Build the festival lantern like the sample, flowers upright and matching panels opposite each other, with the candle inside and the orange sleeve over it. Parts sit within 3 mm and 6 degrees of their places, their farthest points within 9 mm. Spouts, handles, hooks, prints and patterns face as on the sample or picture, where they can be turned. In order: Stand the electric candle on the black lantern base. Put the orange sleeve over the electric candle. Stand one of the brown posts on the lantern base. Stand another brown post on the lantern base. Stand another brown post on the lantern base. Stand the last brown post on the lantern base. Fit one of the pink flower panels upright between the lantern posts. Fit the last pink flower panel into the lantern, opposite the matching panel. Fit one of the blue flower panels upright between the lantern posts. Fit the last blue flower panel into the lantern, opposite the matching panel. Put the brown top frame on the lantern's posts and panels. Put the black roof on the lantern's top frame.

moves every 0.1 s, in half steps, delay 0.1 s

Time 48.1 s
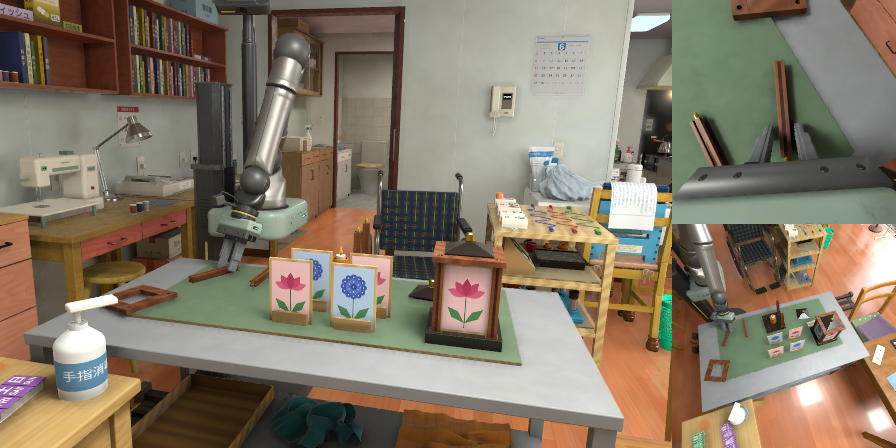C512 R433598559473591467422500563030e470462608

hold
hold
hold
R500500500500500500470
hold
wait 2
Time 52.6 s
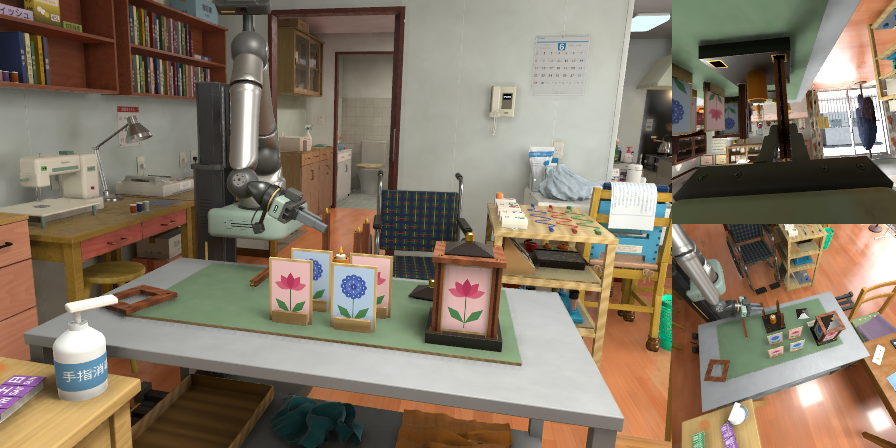C512 R496567549588542477525501597015e443461602

R499508502
R499510502
R500510500
R502514501
R502520501
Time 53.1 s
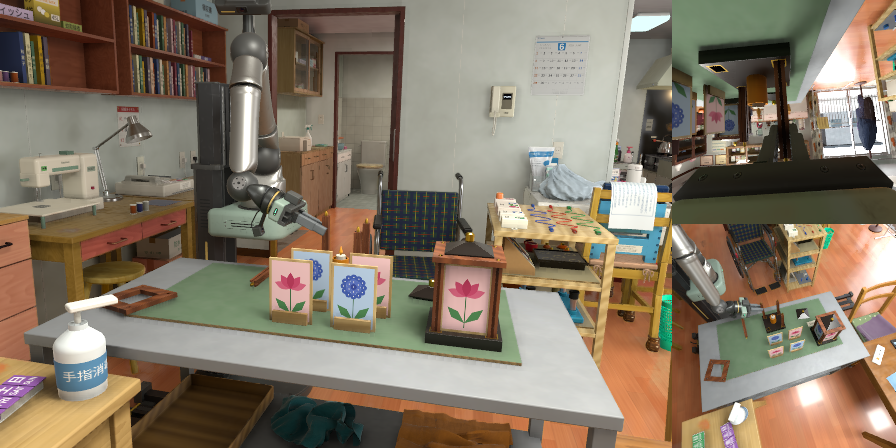C512 R496570550588541477525501597015e443463600

R502524501
R502526501
R502522501
hold
R503510500
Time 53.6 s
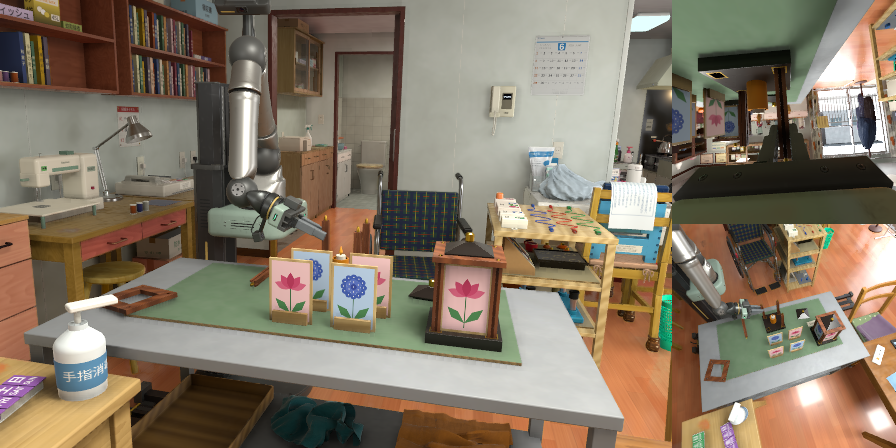C512 R496572550589540477525501597015e443465598

R504504501
R503502502
R502502501
hold
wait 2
R502502501502498501515
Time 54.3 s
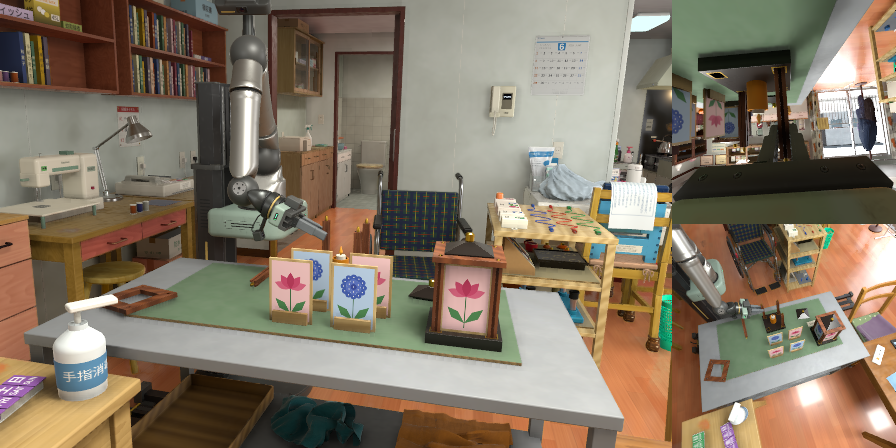C512 R496572550588541477525501597015e443465599

hold
hold
hold
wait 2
R489492504500494500500
R476484509499488502500
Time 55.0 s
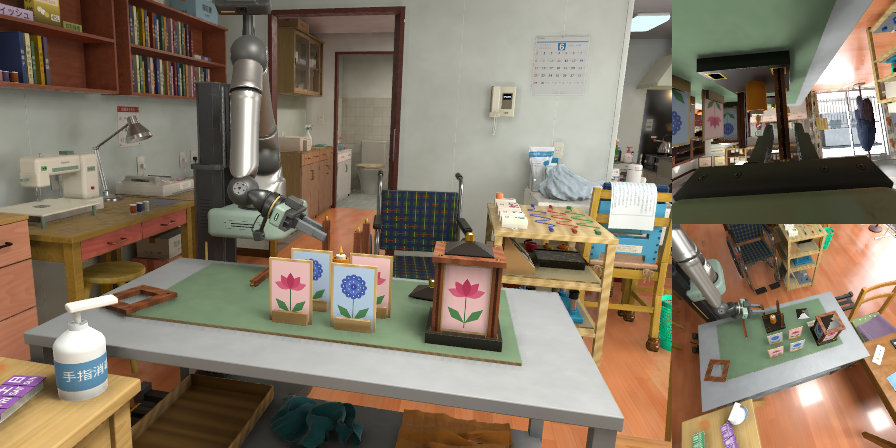C512 R496572550588542479523501597030e443464599

R462478514498480503500
R455474514498474506500
R454482505497470508500
R455496496495468506500
R461510486496466505500
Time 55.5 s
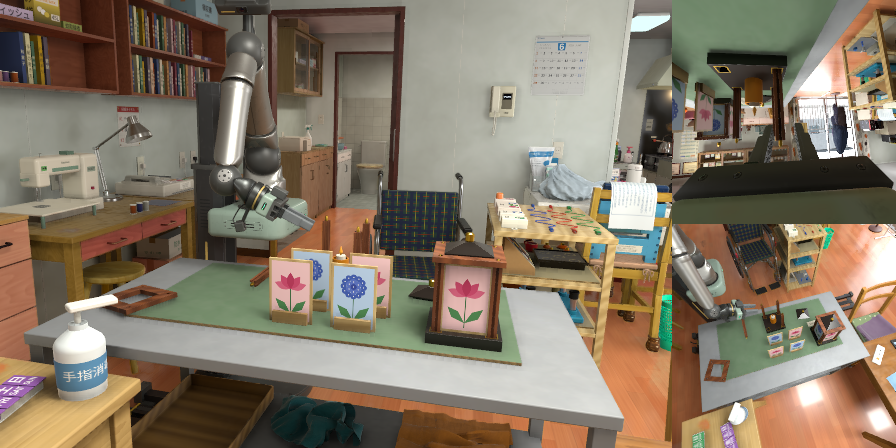C512 R485567552589546497501504600030e440463600

R464518478498464506500
R470522477497464508500
R472520481495466506500
R472518484495466506500
R473518482497466508500
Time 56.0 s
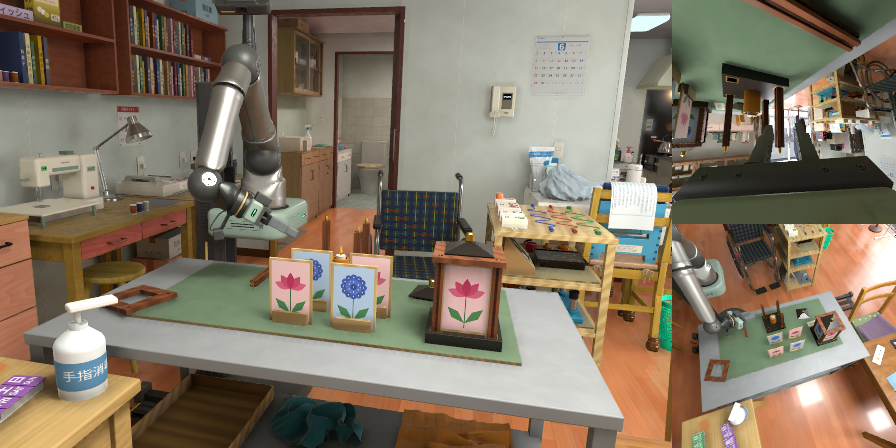C512 R475572547581552527464507593030e439474590

R475516484497466508500
R475514486495464506500
R477514488495464506500
R476516485495466506500
R475516484497466508500
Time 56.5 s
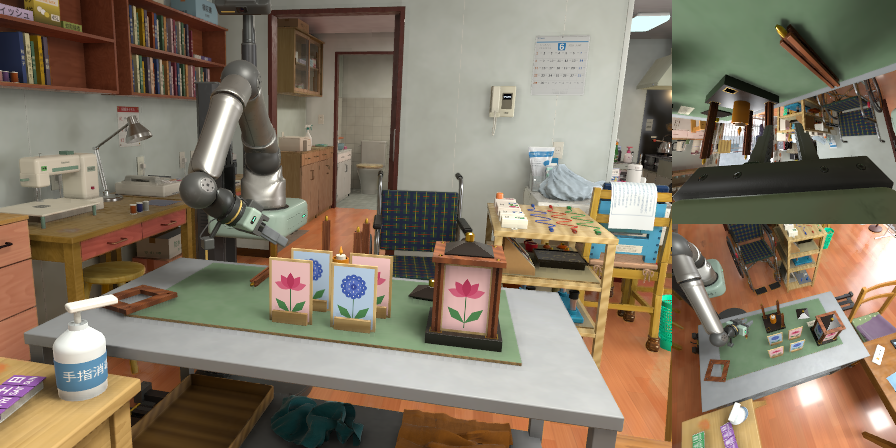C512 R468576543566558548437507578030e441485582

R474514485497464508500
R476514485495464506500
R475514484495466506500
R472516484495466506500
R472516484495466506500
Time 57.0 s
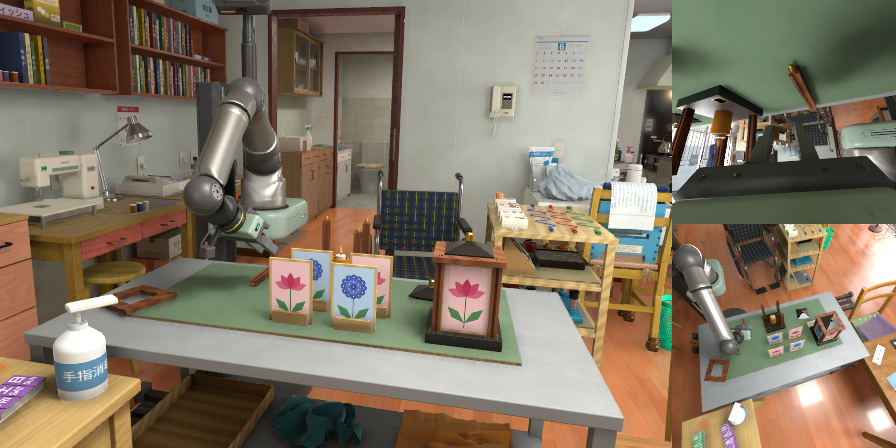C512 R461580538542564564415504552030e445495577

R475514484497466508500
R476512485497468508500
R481510488496476505500
R489506492498484503500
R494504495499492502500
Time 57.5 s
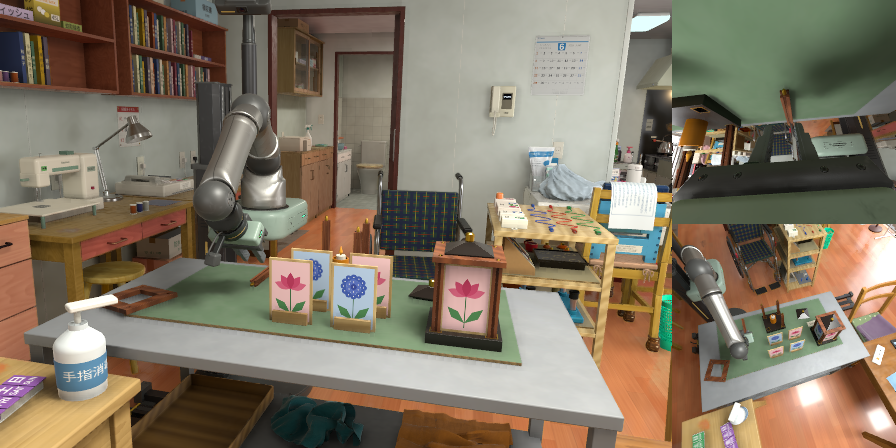C512 R455583534520568571404500527030e448503574

R498502499
R500500500500500500500
hold
hold
hold
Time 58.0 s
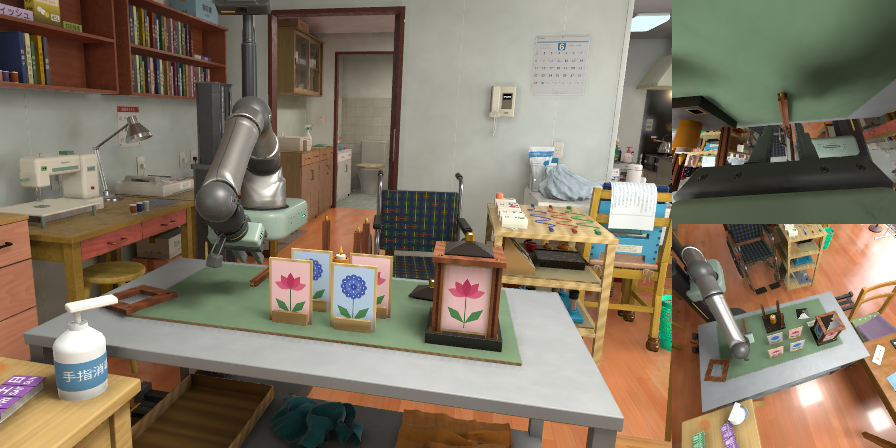C512 R454583534518568571403500524030e448504574

R503510510
R504520521
R506530529
R506536532
R506538525
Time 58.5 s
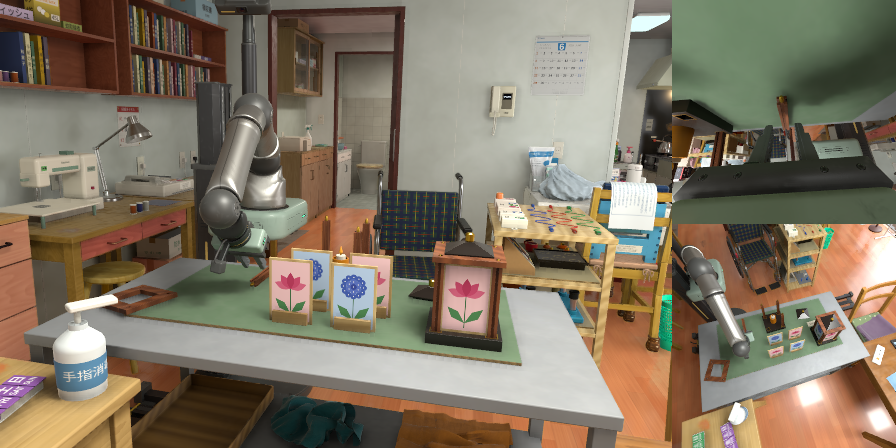C512 R456590540518568571403500524030e450501575

R505536516
R503532510
R502524507
R500512503
hold
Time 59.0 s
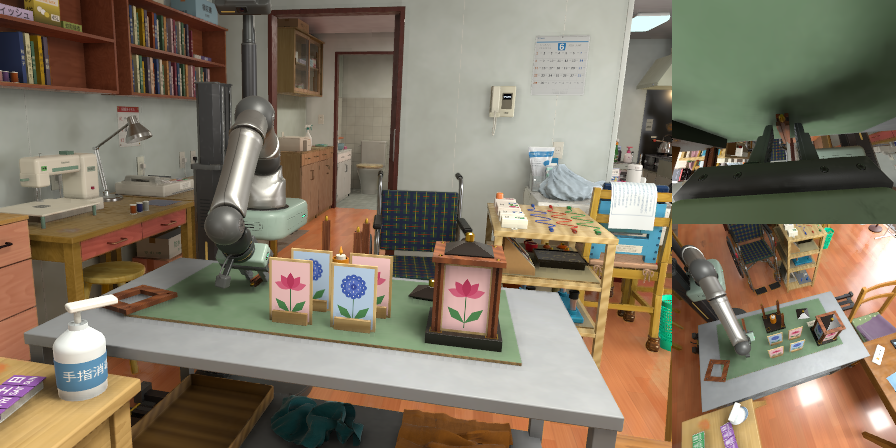C512 R456597543518568571403500524030e450503574

R500500500
hold
R500500500
hold
hold
R500500500500500500470
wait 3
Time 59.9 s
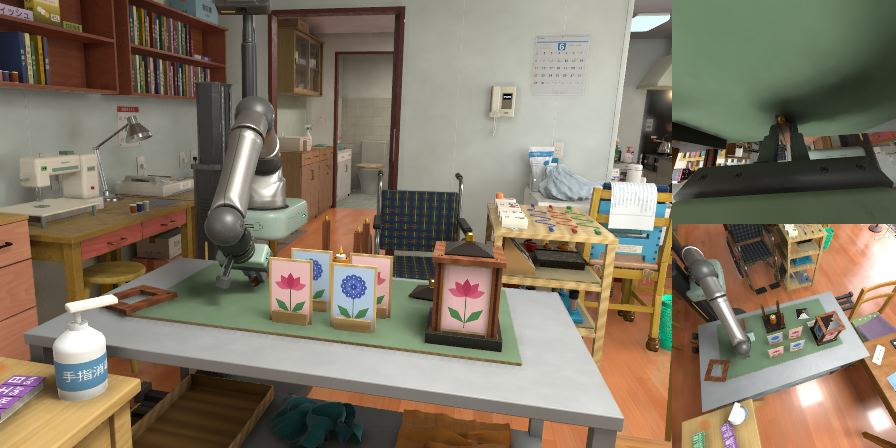C512 R456597543518568571403500524015e450503574

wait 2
R500494500497496498500
R498486499491492496500
R500476497484488491500
R500472497481484488500
R502468497480482487500
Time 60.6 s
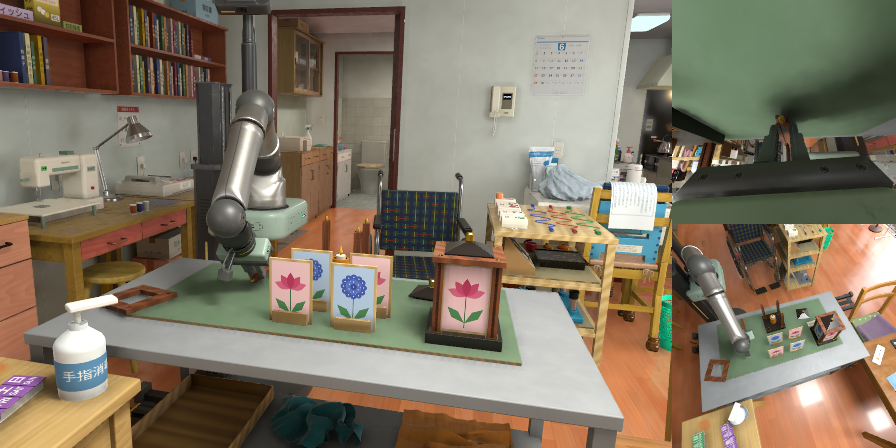C512 R456592542516575565401508515015e450495577

R506468495478482486500
R510470493476480485500
R513470492475480486500
R514470491475480486500
R514472491475480484500
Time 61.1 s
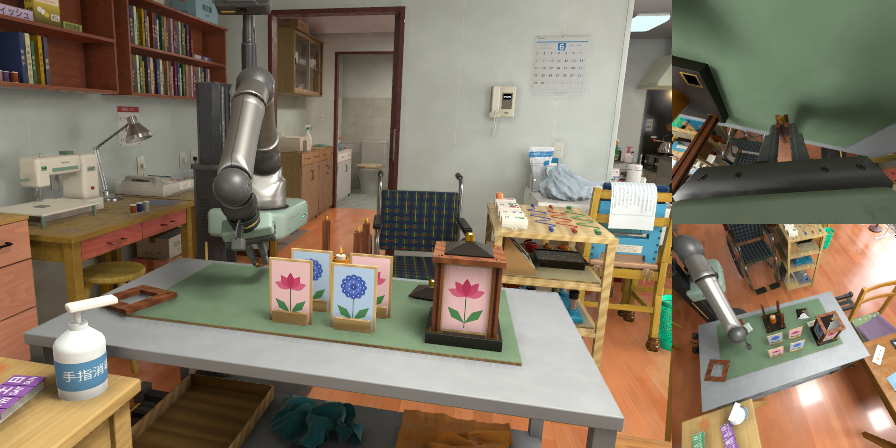C512 R459585540516585551402521495015e449481585

R514472491475480484500
R514472491475480486500
R516474489475480486500
R516474489475480484500
R517474490475480484500
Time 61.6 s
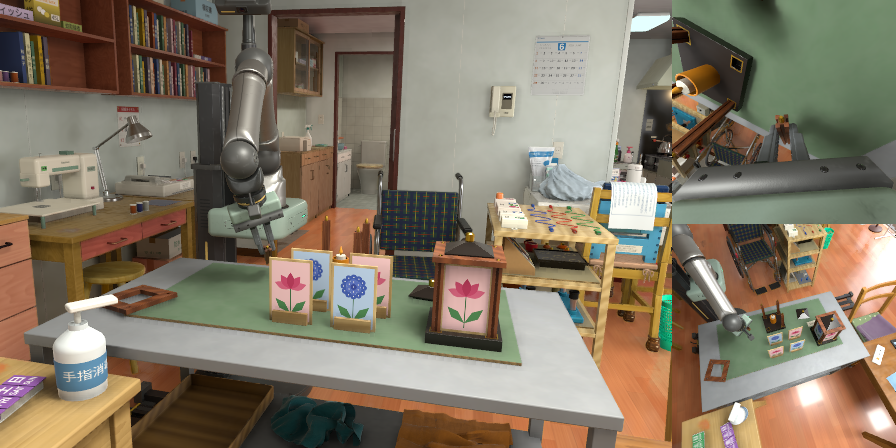C512 R463577538521592533410531470015e446470593

R520476490475480486500
R521478488475480486500
R521480488475480484500
R520482490475480484500
R523484490476480485500
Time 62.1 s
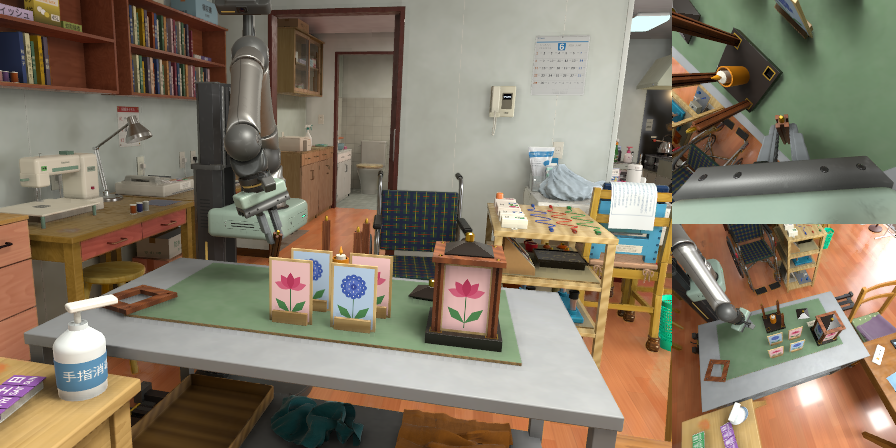C512 R468571535530594515423533445015e443463600

R527490488475480486500
R530496487474480485500
R530494487475480484500
R530492487475480484500
R531490488476480485500
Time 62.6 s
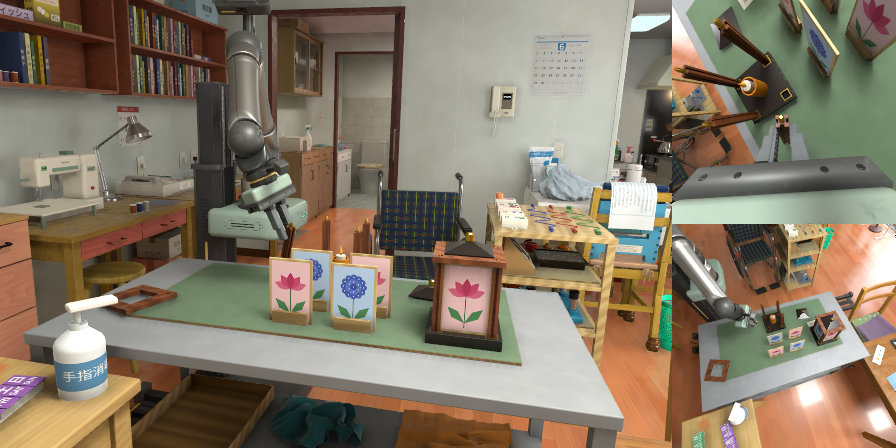C512 R476569531542591500441527424015e437461603

R531486488475480486500
R532484487474480485500
R532482487475480484500
R531480488475480484500e460508497
R530484490476480485500
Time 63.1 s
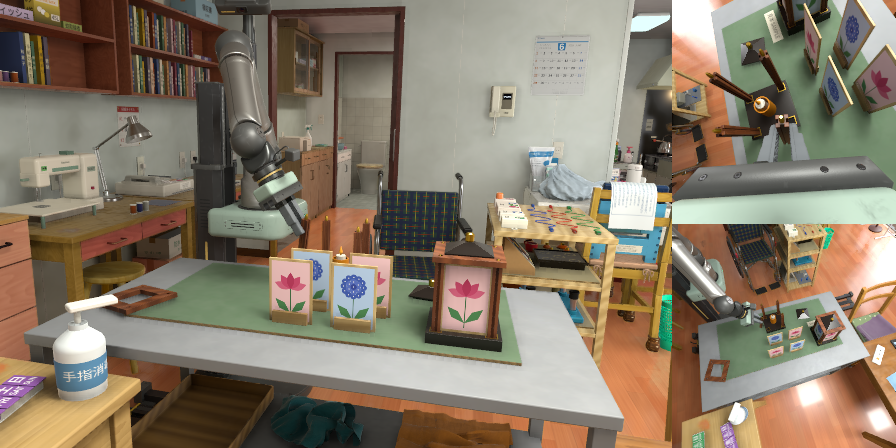C512 R486564528557581487462512408015e430462604

R520498493480482487500
R511512496483486490500
R504516498487490490500
R503516500490492493500
hold
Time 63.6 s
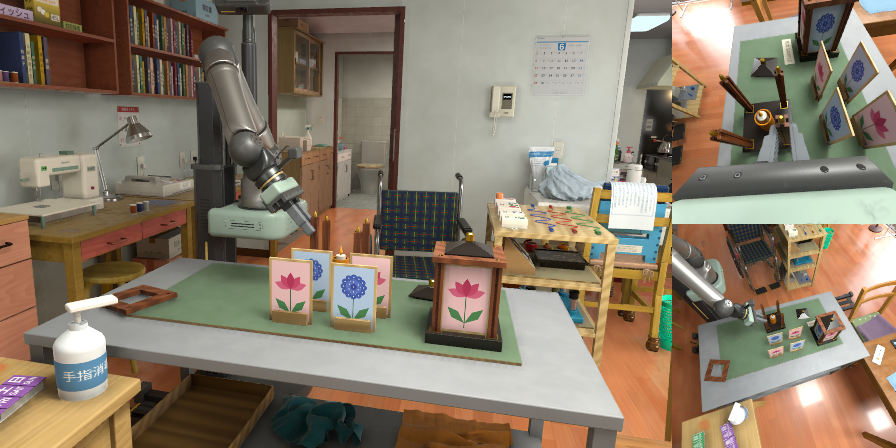C512 R489566526566573483474501403015e420467600

hold
R500502500
R500502500
hold
hold
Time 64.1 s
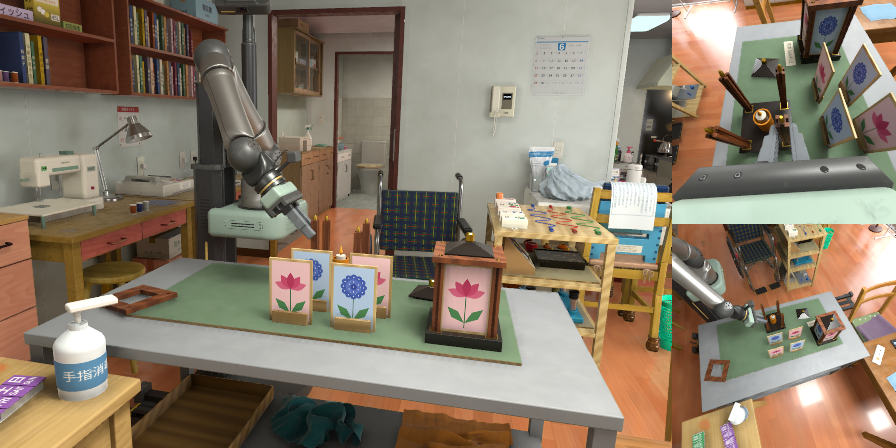C512 R489566526567573483475500403015e420467600

R499504502
R497508500
R498510499
R500512500
R500514500
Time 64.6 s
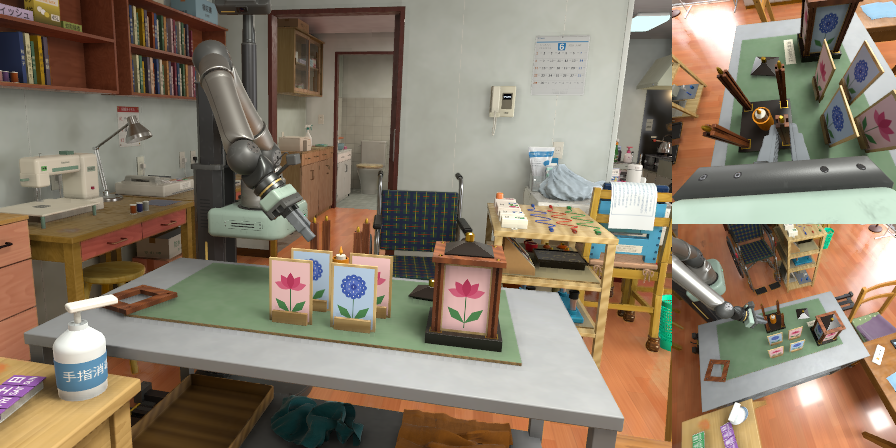C512 R489569527567573483475500403015e419468599

R498518499
R498524499
R500530500
R501528498
hold
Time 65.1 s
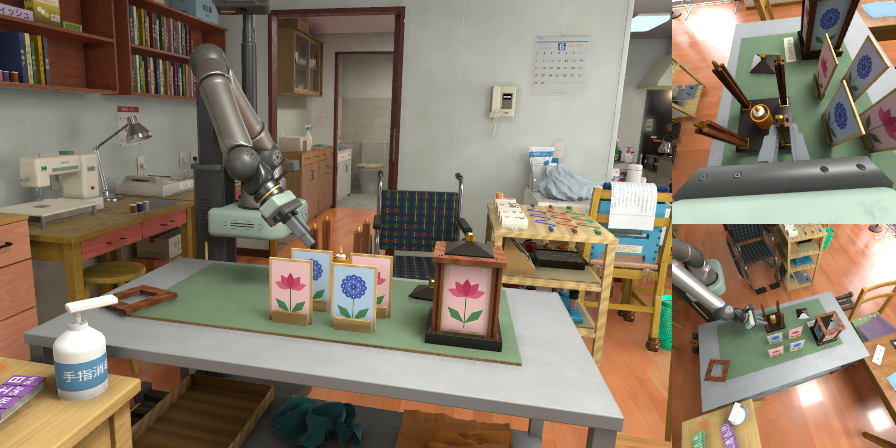C512 R489571526568572483475500403015e418471597

R500514500500500503500
R500506500
hold
R500504500
hold
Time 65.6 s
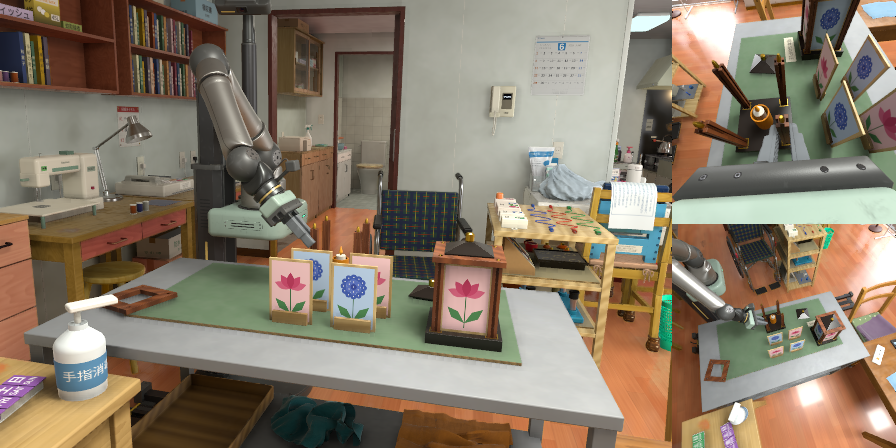C512 R489571526567572483475500403015e418471598

hold
R498504499
hold
hold
R500500500500500500500
hold
hold
hold
R500500500500500500515
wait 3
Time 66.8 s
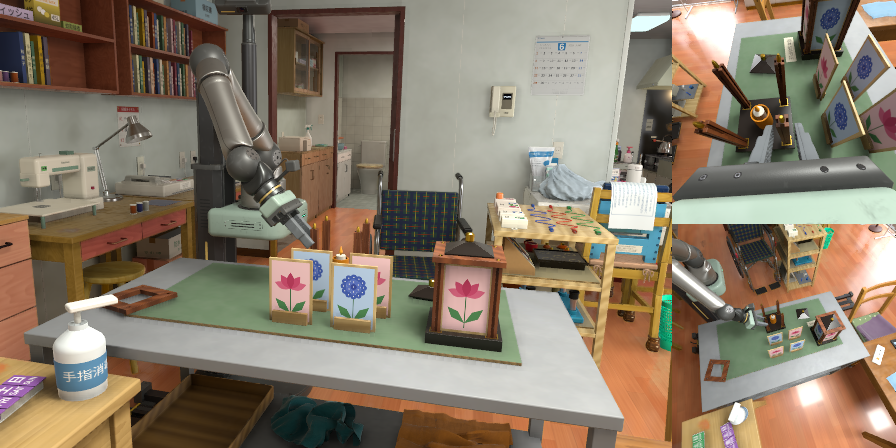C512 R489571526567572483475500403030e418471598

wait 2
R488486503500500503496
R473470502
R460454493500500500500
R452446477
R462458444498500499500
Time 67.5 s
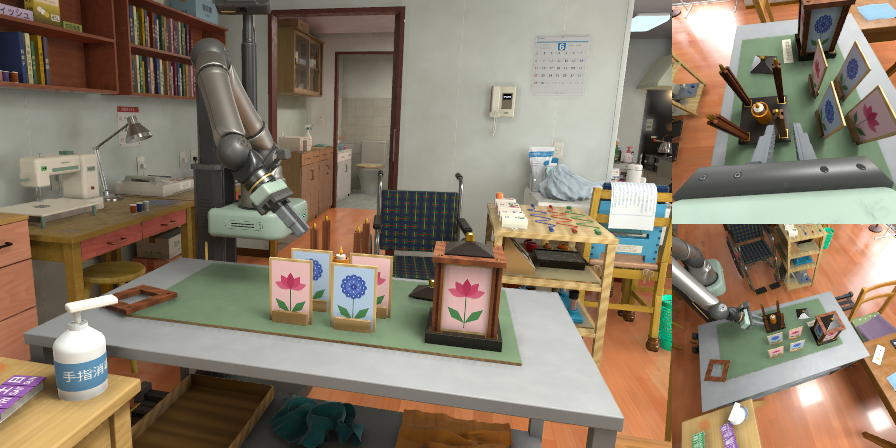C512 R481562525567573483475500403026e417466603

R473478410498500499500
R476490395
R479490394500500497500
R480490397
R479492402
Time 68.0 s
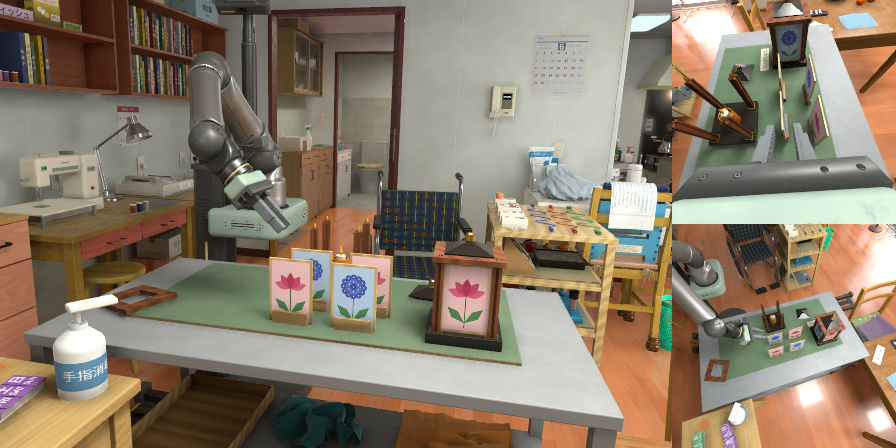C512 R474557497568571484476500403026e420480589

R485492424498500499500
R491494448
R495496474498502499500
R499498492498502499500
hold
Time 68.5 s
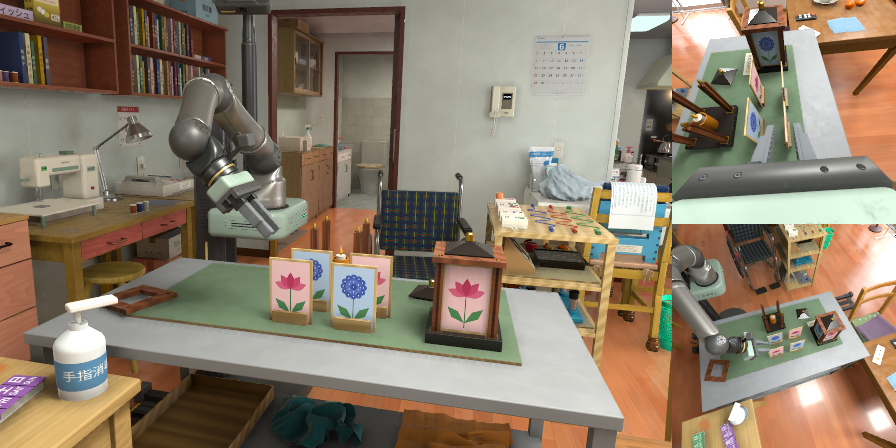C512 R472556485569571483476500403026e423490582

hold
hold
R510510497
R520522493
R529534492
R532538491
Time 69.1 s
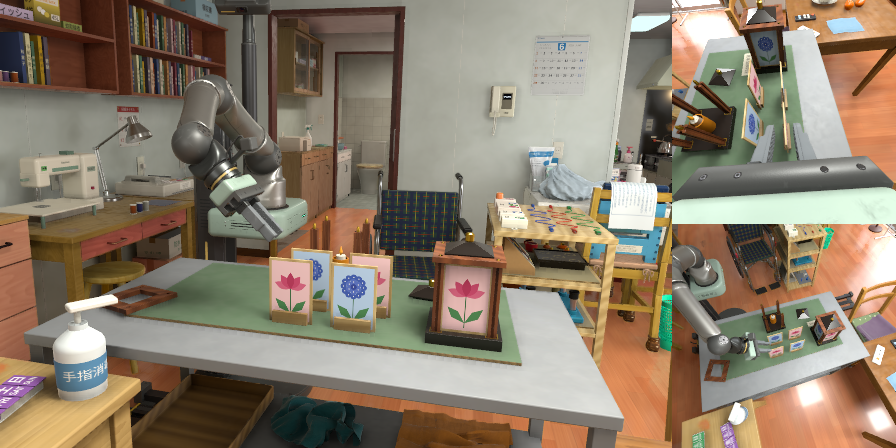C512 R475559484569571483476500403026e424493580

R525540494
R516536495
R510532497
R507526498
R503514500
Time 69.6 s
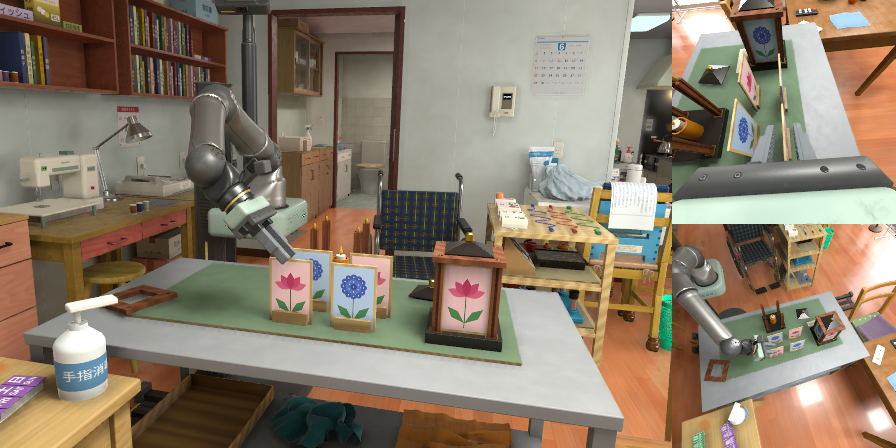C512 R480569483569571483476500403026e426498577

hold
hold
hold
hold
R500500500500500500474
hold
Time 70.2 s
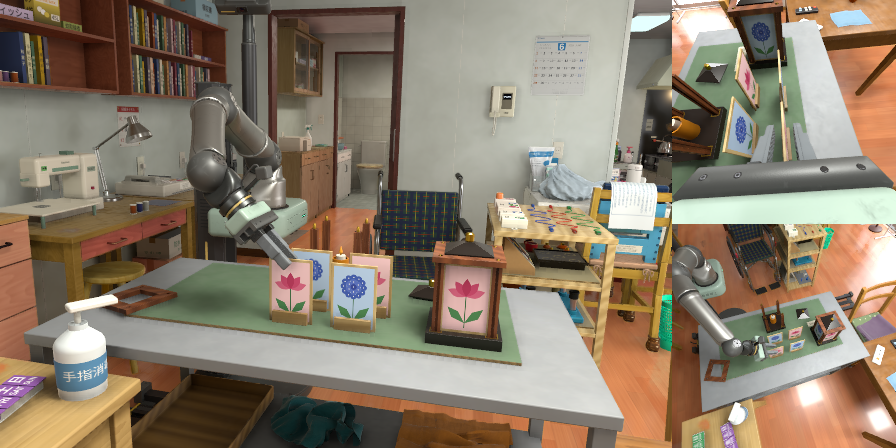C512 R480570483569571483476500403011e426498577

hold
hold
hold
hold
R500482500
R502460501
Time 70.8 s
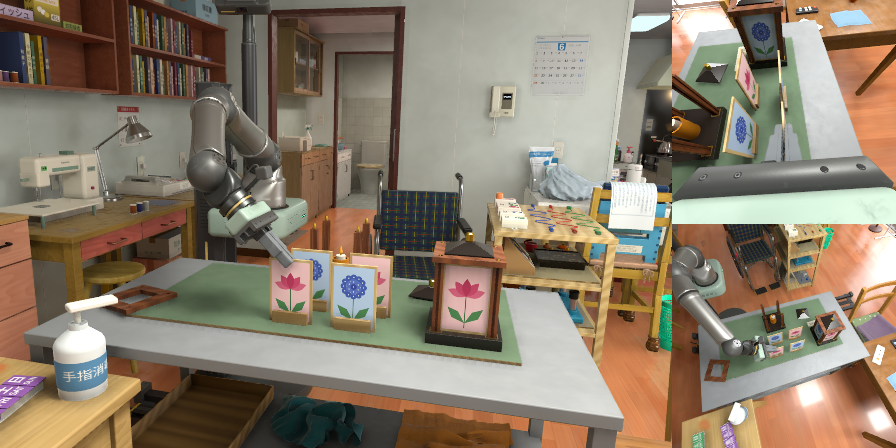C512 R480569483569571483476500403002e426497577

R502434507
R506418512
R511408526500500497500
R518408539
R524410548500500497500
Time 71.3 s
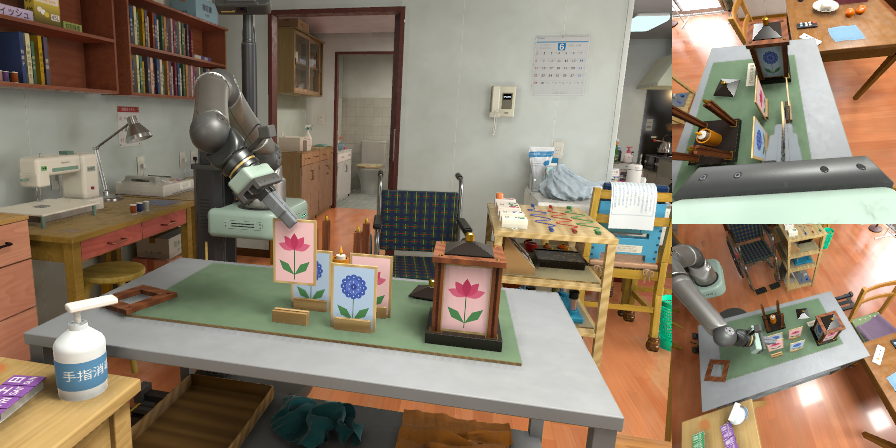C512 R483544490569570482475500403002e427483585

R528416556500500497500
R531432566500500497500
R537448578500500497500
R544464585500500497500
R543476590500500497500
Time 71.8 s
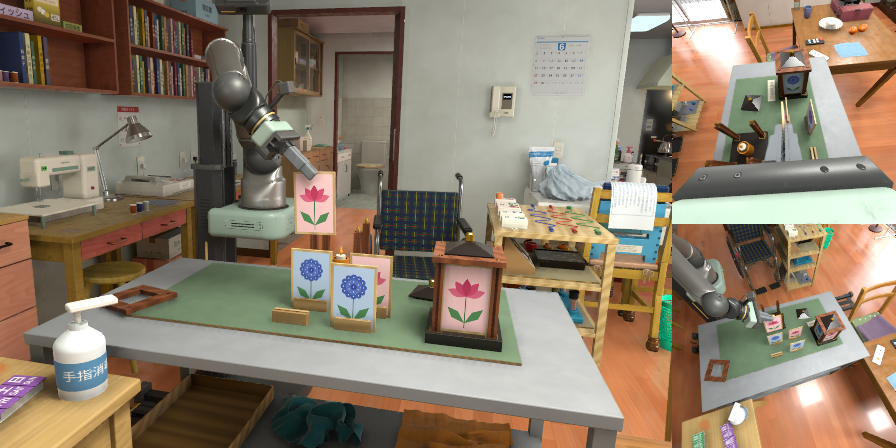C512 R492530508571568481474499403002e428463602

R541482586
R535486576501500498500
R522506547
R508526516501498498500
R500524500
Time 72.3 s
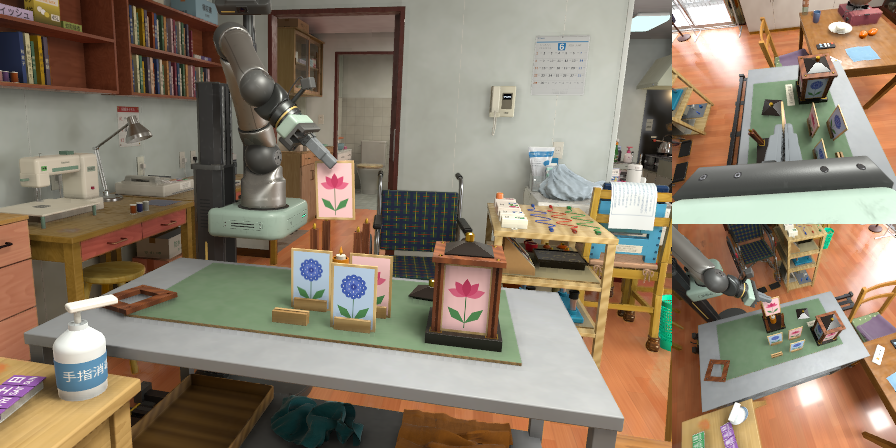C512 R500530524572567481474500403002e429455613

hold
hold
hold
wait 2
R501504498
R501508498
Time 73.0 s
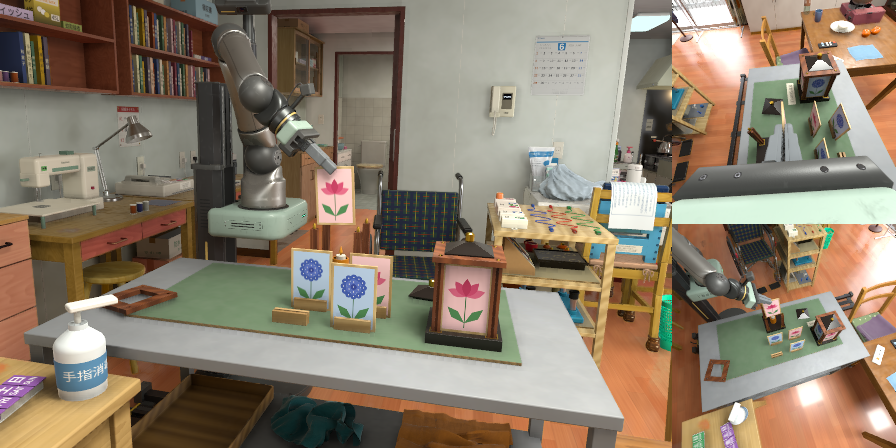C512 R500531523572567481475500403002e429456612

R500510497
R500510500
R500510500
R500510500
R500510500
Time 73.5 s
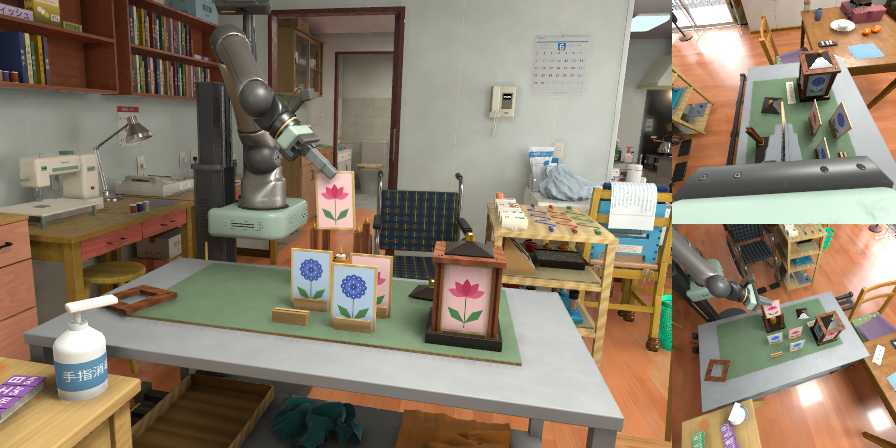C512 R500534523572567481475500403002e428456611

R500508500
hold
hold
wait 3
R502512501
R502526501500500503500
